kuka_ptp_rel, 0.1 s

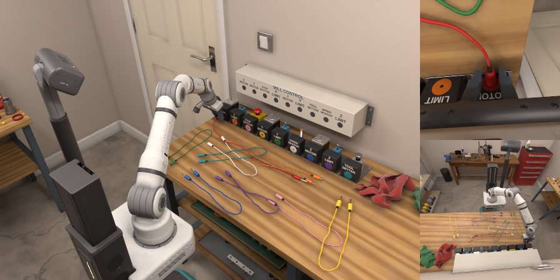R joints -27 47 73 -15 41 39, 730 296 33, 37 -1 -93, 3 100 0, 27. Torso joints 382. Base. Camera -434 -910 1110, 54 60 -59, 69 -71 -9

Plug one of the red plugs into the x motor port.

GRIP(30.2)
